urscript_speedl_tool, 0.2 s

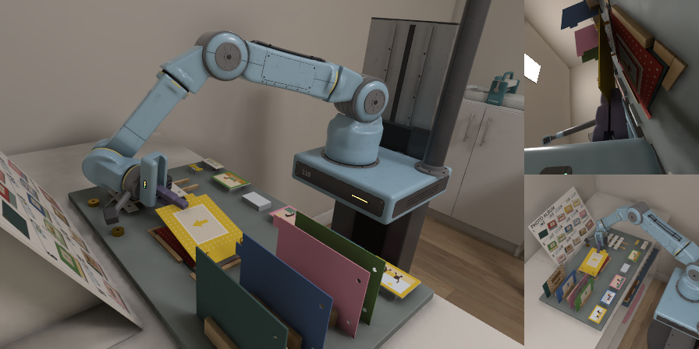R -132 347 600, 86 20 -47, -14 98 16, 0. Base. Camera 410, 3 41 91, 100 -6 0

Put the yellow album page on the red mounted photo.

speedl(in_tool([0.005, 0.000, 0.007, -0.14, 0.00, 0.05]), a=5)
rq_move(255)
set_base([0.000, 0.000, 0.00])
